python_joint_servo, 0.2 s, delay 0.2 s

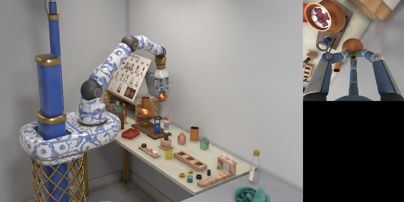R joints -9 46 13 69 -12 61 23, 637 161 240, 9 0 -100, 100 0 9, 13, tips 0 -15 145, 12 7 146, -12 7 146. Torso joints 495. Base. Camera -832 -1779 996, 55 77 -32, 82 -58 1
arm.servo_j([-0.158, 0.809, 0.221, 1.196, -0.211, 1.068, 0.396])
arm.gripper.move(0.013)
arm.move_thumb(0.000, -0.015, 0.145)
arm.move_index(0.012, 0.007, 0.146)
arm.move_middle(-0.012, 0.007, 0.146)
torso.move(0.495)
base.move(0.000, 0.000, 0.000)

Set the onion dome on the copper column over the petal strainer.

arm.servo_j([-0.183, 0.612, 0.238, 1.303, -0.181, 1.164, 0.435])
arm.gripper.move(0.000)
arm.move_thumb(0.000, 0.005, 0.135)
arm.move_index(-0.011, -0.009, 0.128)
arm.move_middle(0.011, -0.006, 0.129)
